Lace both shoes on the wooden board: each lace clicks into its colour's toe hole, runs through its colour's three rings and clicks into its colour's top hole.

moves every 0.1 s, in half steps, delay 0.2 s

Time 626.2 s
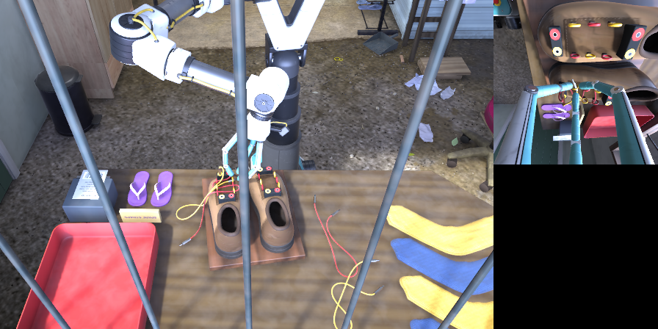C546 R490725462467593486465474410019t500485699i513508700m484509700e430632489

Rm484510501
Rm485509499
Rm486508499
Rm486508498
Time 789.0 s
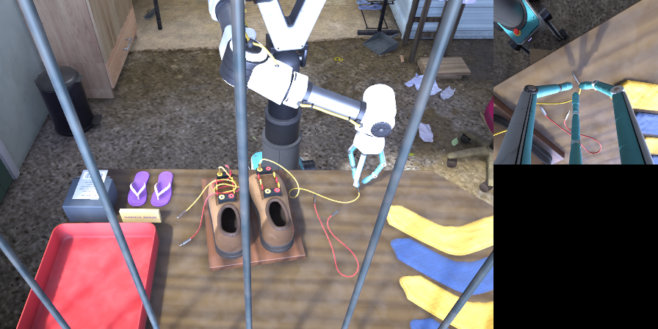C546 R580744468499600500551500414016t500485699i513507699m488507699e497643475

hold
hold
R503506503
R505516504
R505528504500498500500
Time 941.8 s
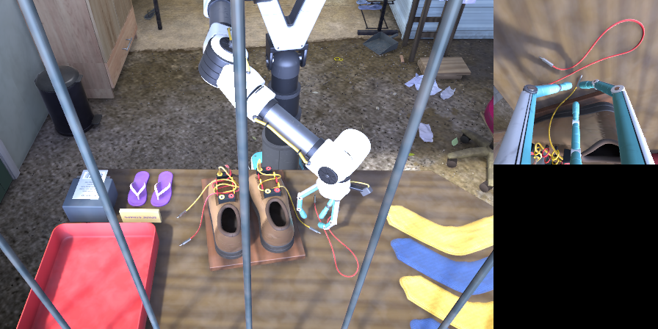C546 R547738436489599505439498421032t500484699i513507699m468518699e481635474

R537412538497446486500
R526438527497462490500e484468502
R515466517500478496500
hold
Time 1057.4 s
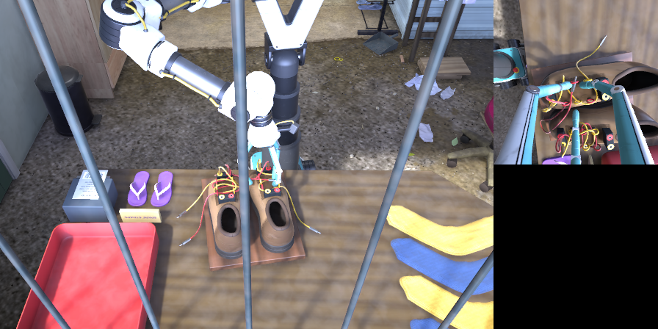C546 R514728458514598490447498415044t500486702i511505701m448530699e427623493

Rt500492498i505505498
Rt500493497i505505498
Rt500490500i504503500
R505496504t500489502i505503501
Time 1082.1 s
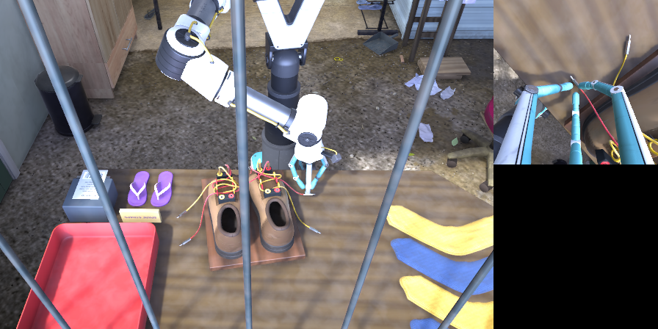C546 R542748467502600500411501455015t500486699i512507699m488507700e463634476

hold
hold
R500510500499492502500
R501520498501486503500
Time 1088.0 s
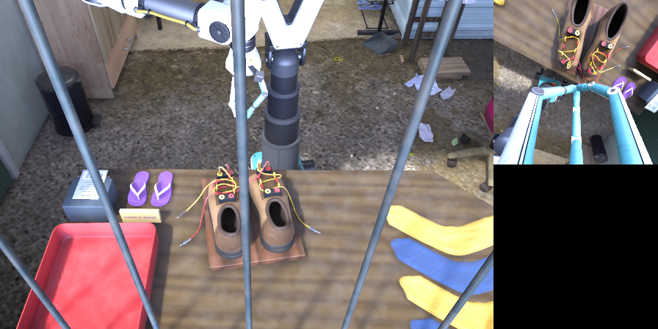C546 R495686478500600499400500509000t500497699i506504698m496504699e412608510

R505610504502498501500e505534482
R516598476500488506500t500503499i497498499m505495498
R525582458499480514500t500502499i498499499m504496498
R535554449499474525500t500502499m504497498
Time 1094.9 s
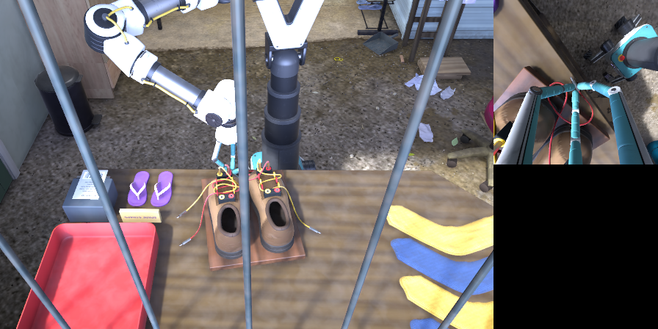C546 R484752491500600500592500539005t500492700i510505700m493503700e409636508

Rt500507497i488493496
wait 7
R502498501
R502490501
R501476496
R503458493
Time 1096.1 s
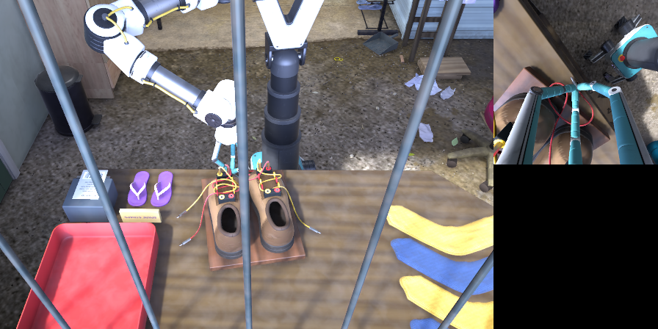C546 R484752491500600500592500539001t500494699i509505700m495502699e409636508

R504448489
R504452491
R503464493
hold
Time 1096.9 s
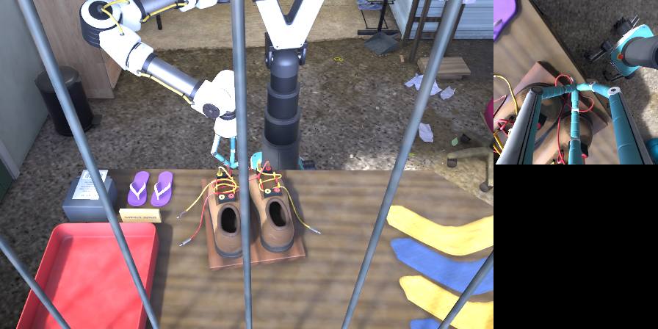C546 R484743489500600500592500539001t500495699i508505700m494502699e407633510

Re490518513
Re485536522
Re480548529
Re482550530
Re485548528
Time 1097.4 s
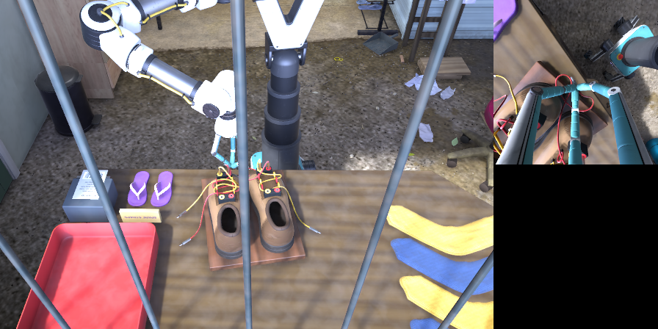C546 R484743489500600500592500539001t500495699i508505700m494502699e406637512

Re487546527
Re489548528
Re489546528
Re492544527
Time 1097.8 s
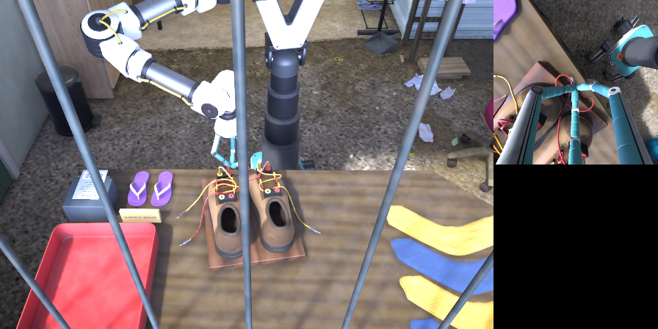C546 R484743489500600500592500539001t500495699i508505700m494502699e404645516

Re492542527
Re494542526
Re494542528
Re496542526
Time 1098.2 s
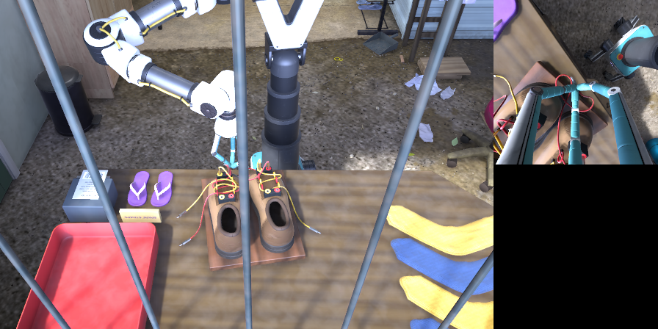C546 R484743489500600500592500539001t500495699i508505700m494502699e403653520

Re498544527
Re500546528
Re502548529
Re504548527
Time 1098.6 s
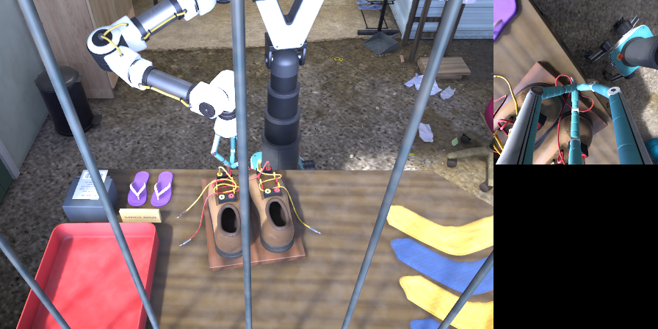C546 R484743489500600500592500539001t500495699i508505700m494502699e403661523

Re506550528
Re507552531
Re509554531
Re513556533
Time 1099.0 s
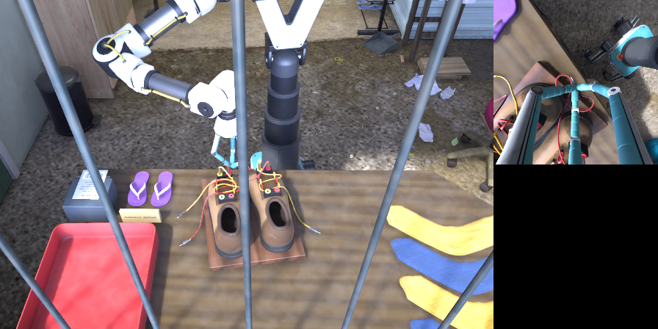C546 R484743489500600500592500539001t500495699i508505700m494502699e405670527

Re516558532
R499494502499504502500e516552532
R491488501499516502500e503528527
R481478499499530502500e491502522
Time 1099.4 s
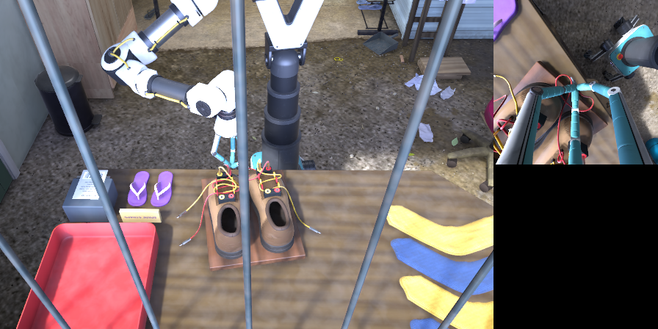C546 R484743489500600500592500539001t500495699i508505700m494502699e408679532

R468468498499542502500e477480521
R457464496500550500500
R448470497500554500500
R443480497500558500500
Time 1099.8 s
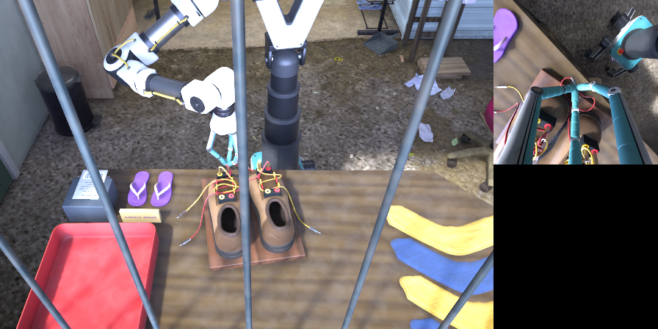C546 R479739488500600500598500519001t500495699i508505700m494502699e406679535

R439494498500562500500
R438504495500564500500
R433510496499566502500
R435510496499566502500
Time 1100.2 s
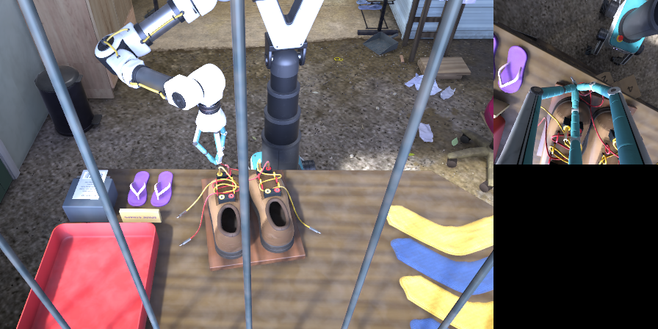C546 R469737487500600500599500484001t500495699i508505700m494502699e400672542

R435510496500568500500
R437512497500566500500
R441514497500566500500
R455516495497560501500e494504538
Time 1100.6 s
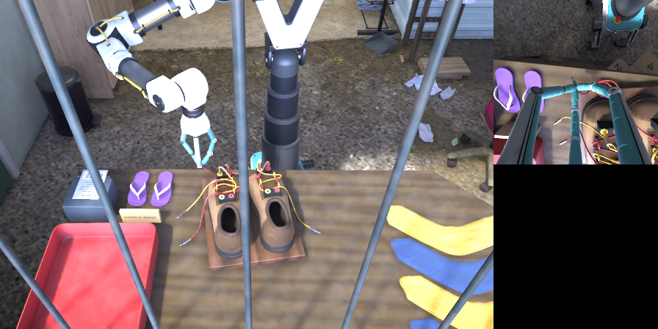C546 R458740486500600500585500447001t500495699i508505700m494502699e394664548

R472516495497550501500e525590552
R485518501500542500500e554648560
R490520503500540500500e576666559
R494524504499540502500e596664552
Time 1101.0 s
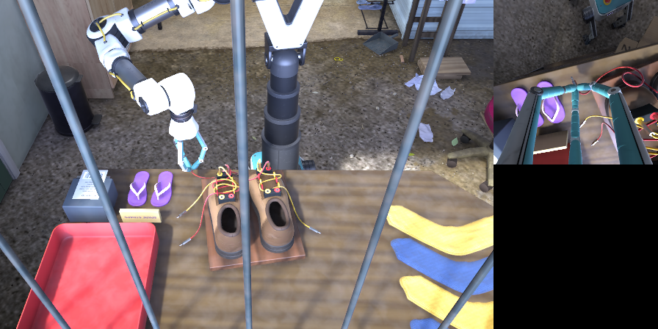C546 R452743485501600500565499424001t500495699i508505700m494502699e397673555

R498530506501540503500e601646544
R500532504501532503500e584606533
R503532503501522503500e556564522
R501528503
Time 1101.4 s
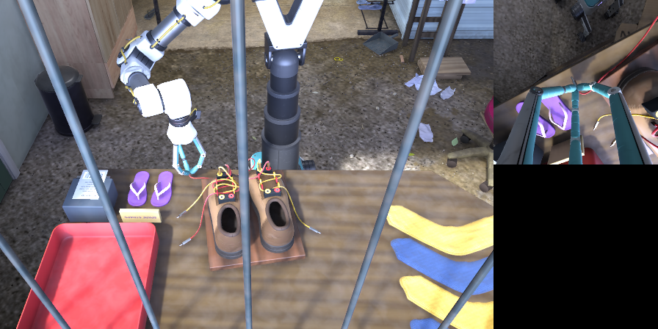C546 R451748485501600500546500411001t500495699i508505700m494502699e412698563

R501524503
hold
R502506501
hold
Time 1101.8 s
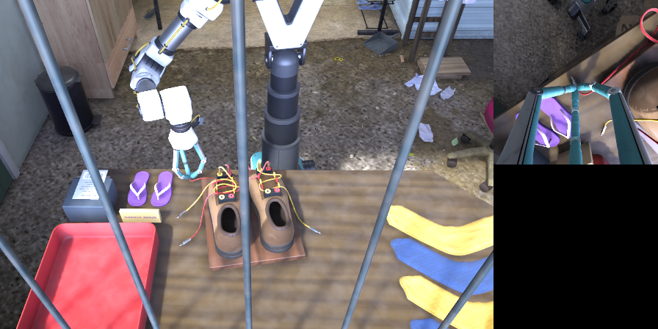C546 R450752486500600500542500409001t500495699i508505700m494502699e416702565

hold
Rt500496500i504502500m497503500
Ri503502499
Rt500496500i503502499m496503500
Rt500496500i503502500m496504500
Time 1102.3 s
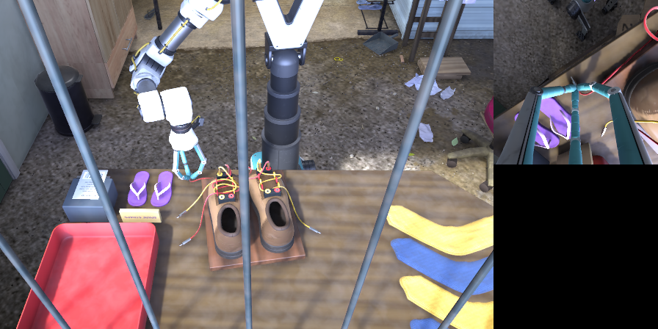C546 R450752485500600500542500409004t500493699i509506699m493503699e416702564

Rt500495501m495503501
Rt500495501
hold
hold
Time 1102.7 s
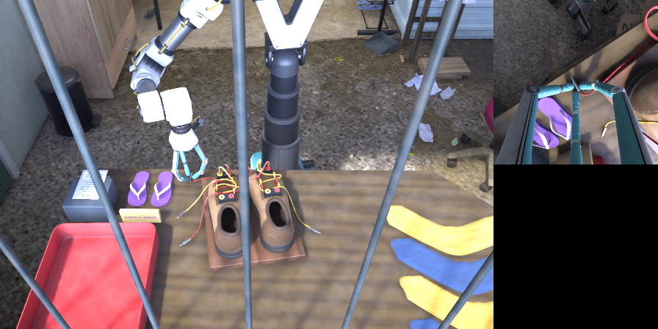C546 R450752485500600500542500409015t500487699i513508699m488507699e416702565

hold
R502490501t500501500i500499501m501500500
R502480501
R502468501i499499500
R501464503500496500500e498498495
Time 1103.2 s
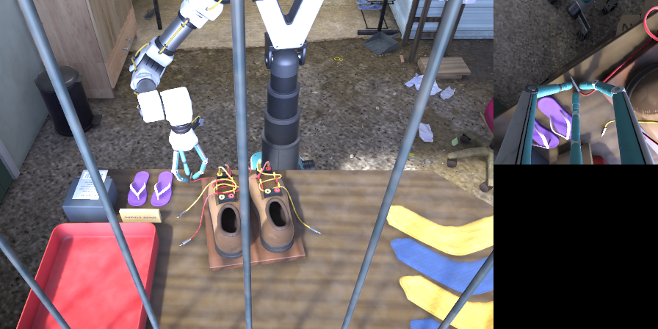C546 R450751485500600500542500409016t500485700i513507700m488507700e416702564

R501472503500476500500
R501484503500452500500
R501492503500432500500
R502496501500422500500e449442493
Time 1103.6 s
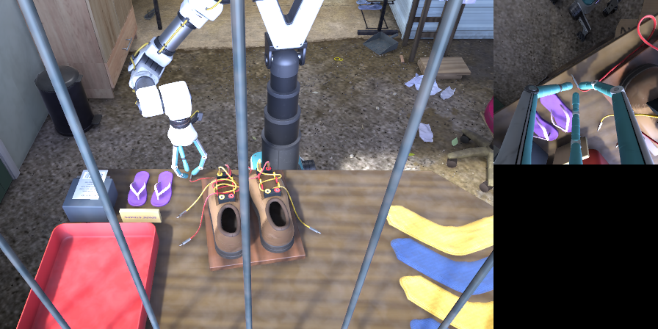C546 R450747485500600500552500415015t500486700i512507699m488507700e414700563

R504496501500416500500e440426489
R502496501500414500500
R501496503500412500500
R501496503501410498500
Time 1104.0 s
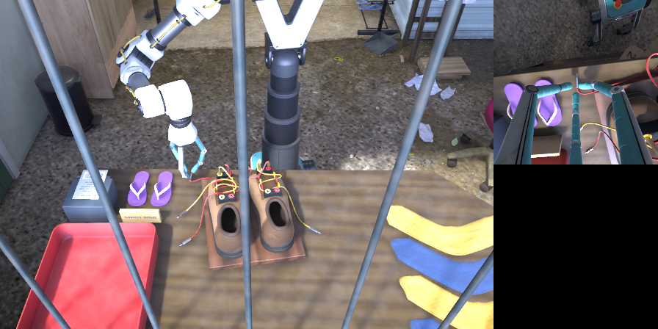C546 R450747485499600500585500448015t500486700i512507699m488507700e406690560

R501494503500406500500
R503494503500404500500
R504494501500402500500
R504496501500400500500
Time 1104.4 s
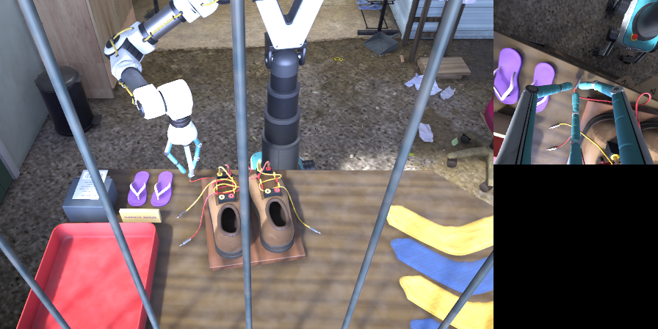C546 R450746485499600500600501499015t500486700i512507699m488507700e400681558

R501496503501398498500
R501496503500396500500
R501496503500394500500e481458493
R502496501498394499500
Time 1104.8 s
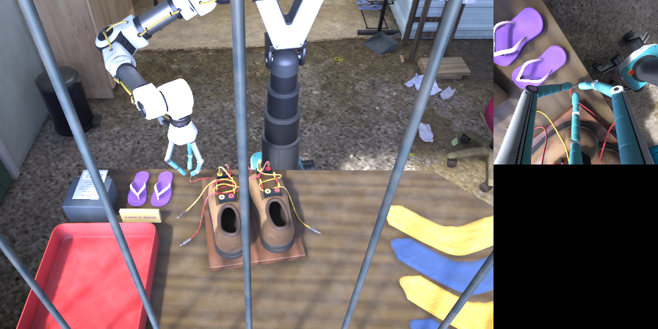C546 R450746485500600500584500554015t500486700i512507699m488507700e396673556

R502496501501394498500
R502496501500392500500
R502496501500390500500
R504496501500390500500
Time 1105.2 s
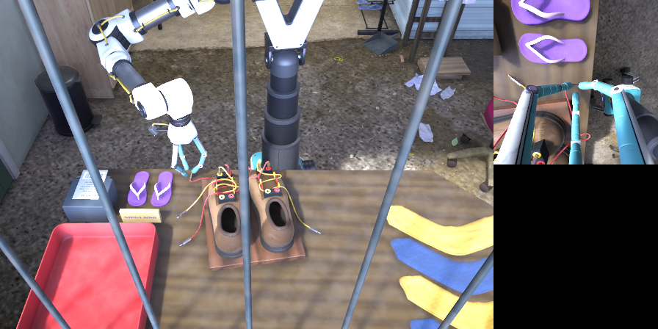C546 R450746485500600500537500593015t500486700i512507699m488507700e394667554

R501496503500390500500
R501498503500390500500
R501498503500390500500e493474497
R504498501500390500500
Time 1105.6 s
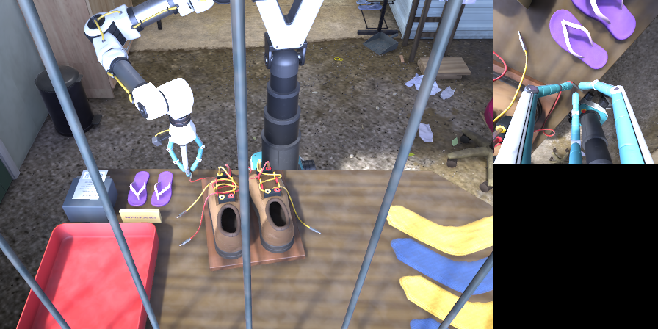C546 R450746485499600500474500597015t500486700i512507699m488507700e393662552

R504498501500390500500
R502498501500388500500
R502498501500390500500
R501498503501390498500
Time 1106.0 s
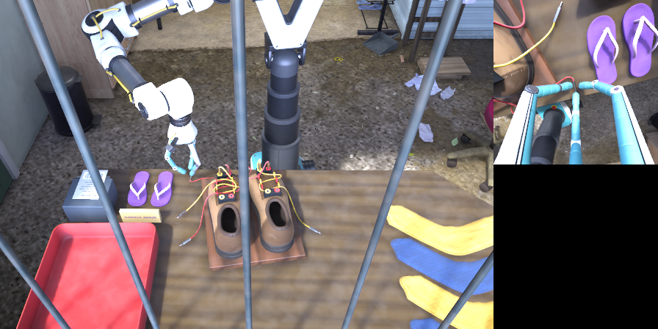C546 R450746485499600500422499562015t500486700i512507699m488507700e392659550

R502498501501392498500
R501498503500392500500
R504500501498394499500
R504500501500394500500
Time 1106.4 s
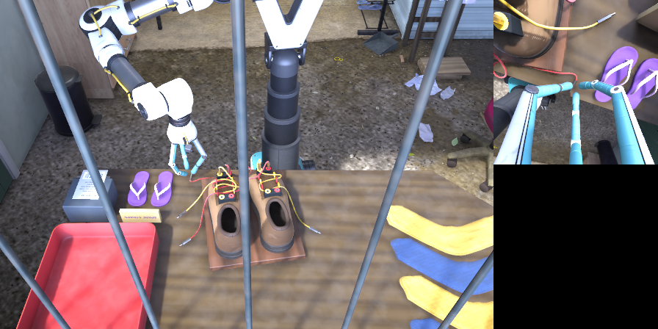C546 R450746485500600500400500504015t500486700i512507699m488507700e392656550

R504500501500396500500
R501500503500396500500
R502498501500398500500
R502498501500400500500
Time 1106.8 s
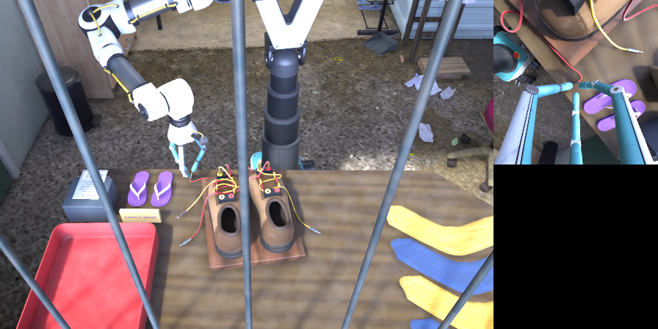C546 R450746485500600500416500446015t500486700i512507699m488507700e392655549

R502500501500404500500
R501500503500406500500
R503500503500408500500e496494505
R503500503500408500500
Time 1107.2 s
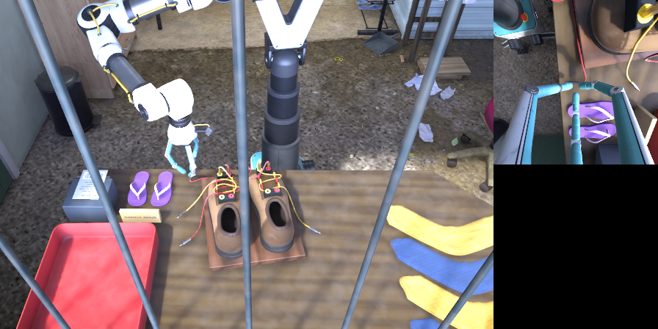C546 R450747485500600500458500409015t500486700i512507699m488507700e391654548

R504500501500412500500
R502500501500414500500
R502498501500418500500
R501498503500424500500
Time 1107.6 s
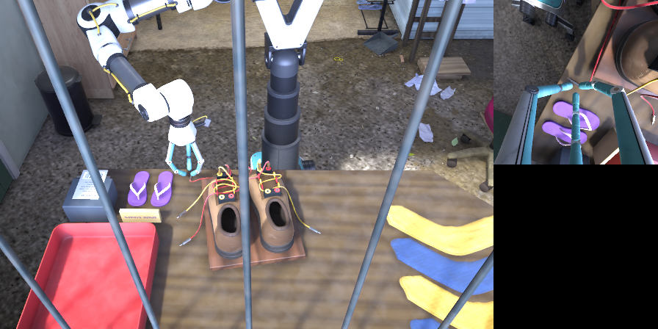C546 R450747485500600500508500400015t500486700i512507699m488507700e391654548

R503498503500446500500
hold
R504498501
hold
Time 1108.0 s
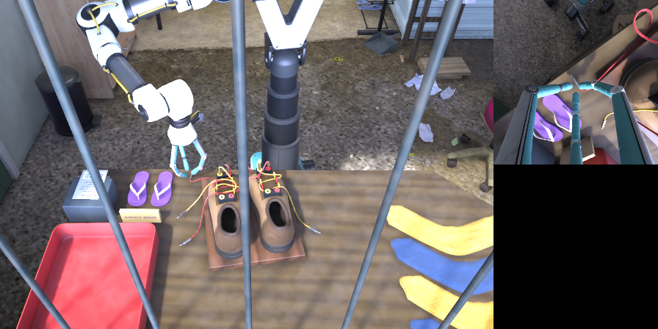C546 R450747485500600500542500409015t500486700i512507699m488507700e391653548

R502498501
hold
R502504501
R502514501500502500500
R504522501
R504522501
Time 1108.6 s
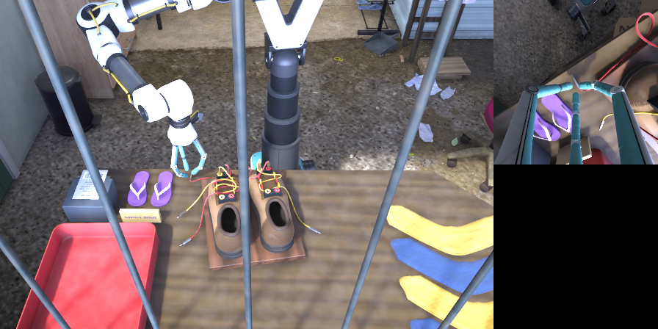C546 R450748485500600500542500409015t500486700i512507699m488507700e391654548

R502520501
R502518501
R502514501
hold
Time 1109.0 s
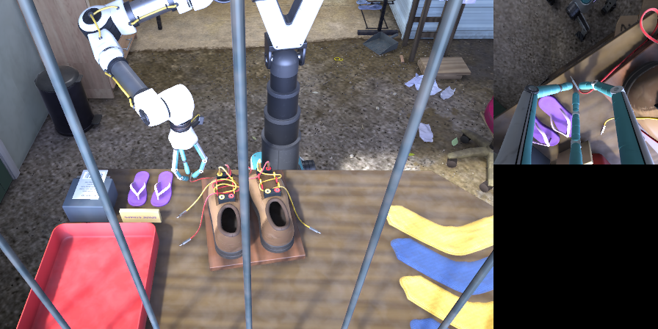C546 R451751485500600500542500409015t500486700i512507699m488507700e392656548

hold
hold
Rt500506500i496498500m504497500
hold
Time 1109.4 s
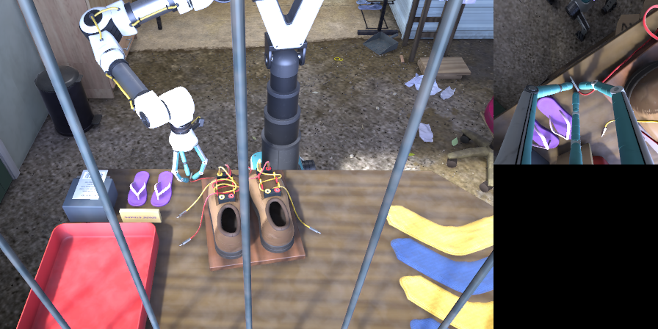C546 R451752485500600500542500409015t500486700i512507699m488507699e392657548

Rt500506500i496498500m504497500
Rt500506500i500499500m504498500
Rt500506500m501500500
Rt500507500
Rt500504498i494497498m505498498
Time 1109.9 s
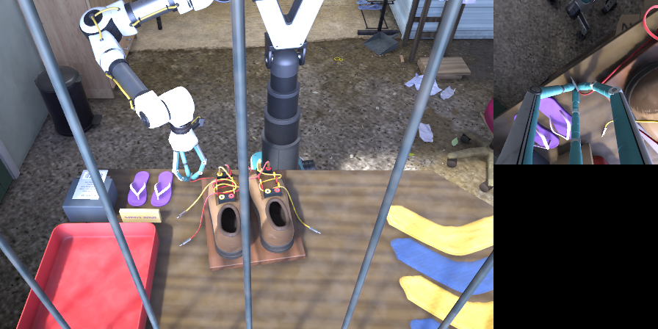C546 R450752485500600501542501409006t500492700i510506700m492504700e392657548

Rt500507496i489494496m510495496
hold
Rt500507498m508496497
Ri490495497
hold
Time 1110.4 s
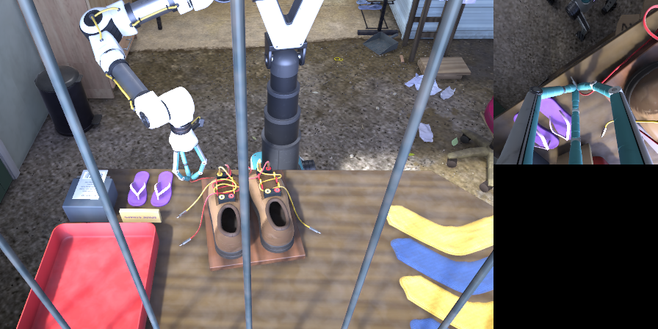C546 R451753485500600500542500409002t500494699i509505699m495502698e392657548

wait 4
R501498503
R501492503
R501480503
R503466503
R504454501
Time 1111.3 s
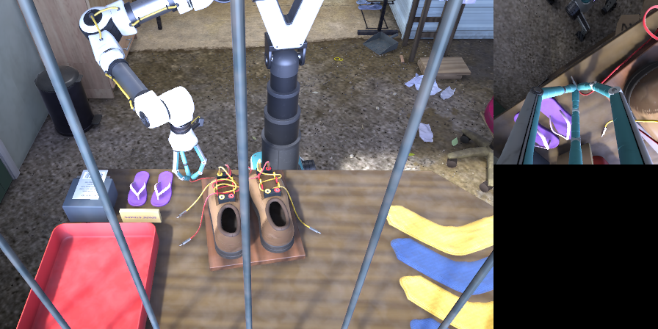C546 R450752485500600500542500409001t500495699i508505699m495503699e392656548

R504450501
R502456501
hold
R501486503
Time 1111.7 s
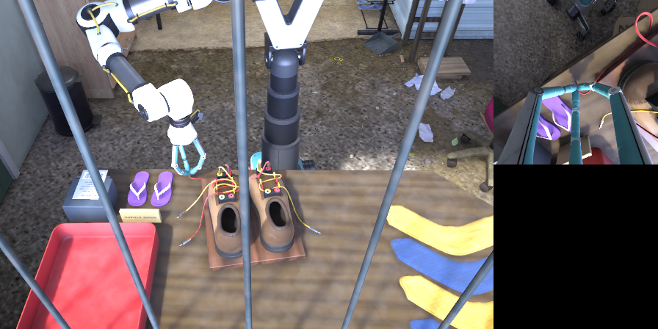C546 R451745485500600500542500409001t500495699i508505699m495503699e391652548

hold
hold
hold
R502486505500518500500
R501474509500538500500
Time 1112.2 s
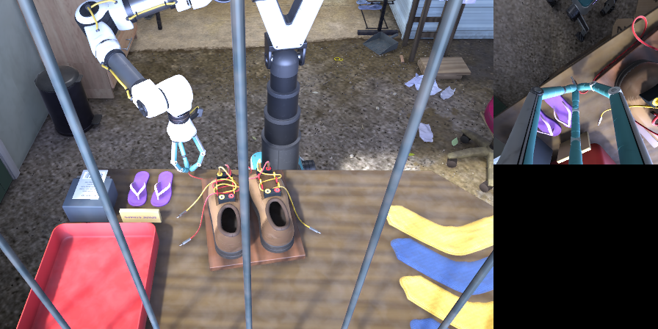C546 R451743485500600500542500409001t500495699i508505699m495503699e391651548

R499458513500562500500
R500446517500578500500
R497438518500588500500
R498436521500594500500
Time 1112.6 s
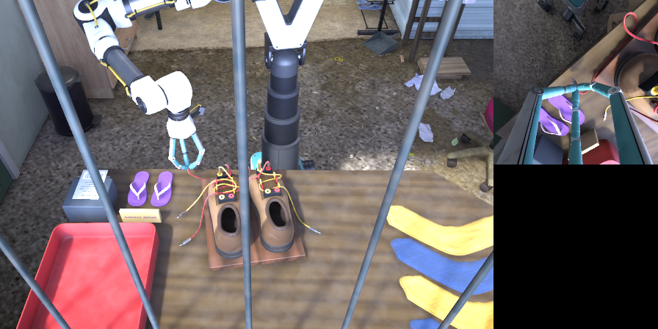C546 R450739486500600500520500402001t500495699i508505699m495503699e390645549

R498436521500596500500
R499436519500596500500
R499436519500596500500
R502434518500594500500
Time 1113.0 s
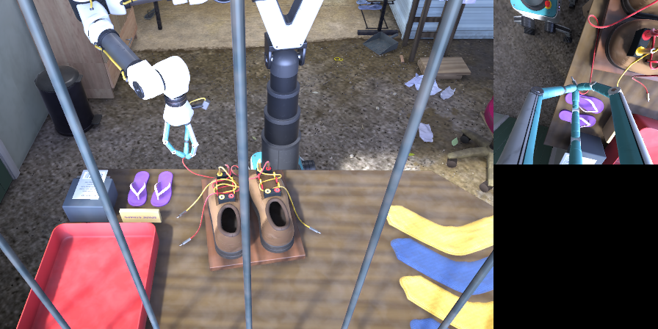C546 R449729490500600500467500406001t500495699i508505699m495503699e389631550

R504432519500594500500
R507426516500592500500
R511420515500592500500e512418520
R516412513501590498500
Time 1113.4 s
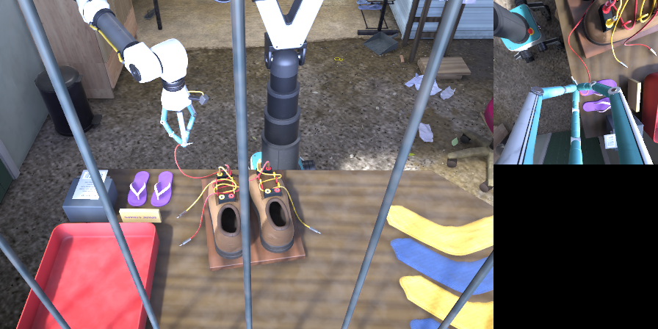C546 R449718492500600500422499437001t500495699i508505699m495503699e389617553

R521406512501588498500
R524400509500586500500
R527396508500584500500
R529396507500584500500
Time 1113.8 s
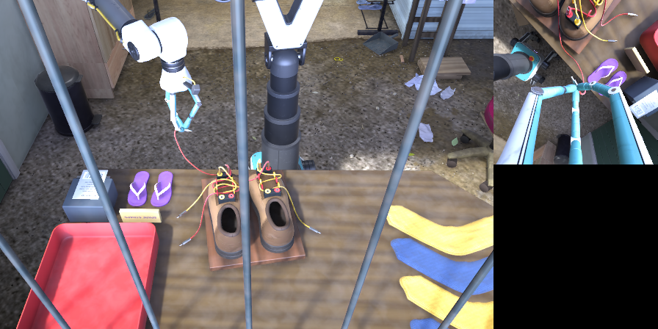C546 R451703494500600500401500484001t500495699i508505699m495503699e391606556

R531398508501580498500
R534400507500572500500
R543404504502556501500
R551410501500540500500e536430497
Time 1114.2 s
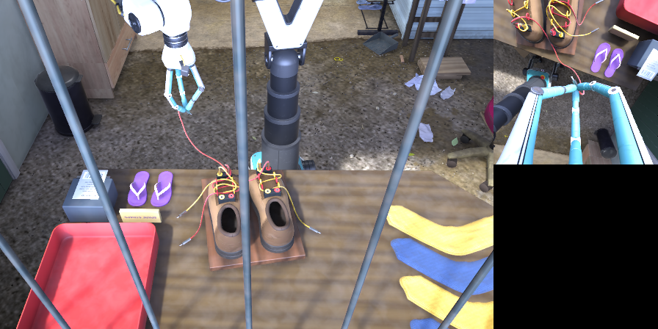C546 R455686495500600499405500531001t500495699i508505699m494503699e395595558

R563418497501518498500e539432487
R571424495501500498500e540438479
R579430494501482498500
R583434491500472500500
